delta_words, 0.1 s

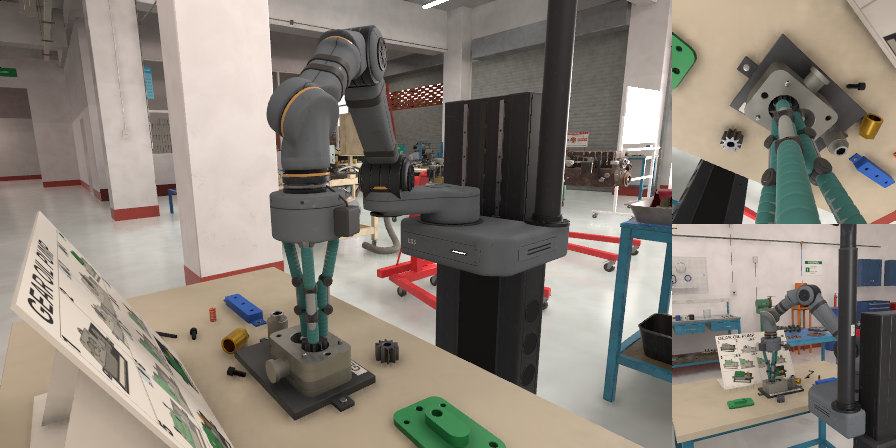R -39 255 532, 1 100 0, -88 0 -47, 11. Base. Camera 1139, -1 19 98, 100 3 0

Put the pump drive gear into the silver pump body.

R right 1 down 5 away 1 tipaway 0 close 4 B500500500
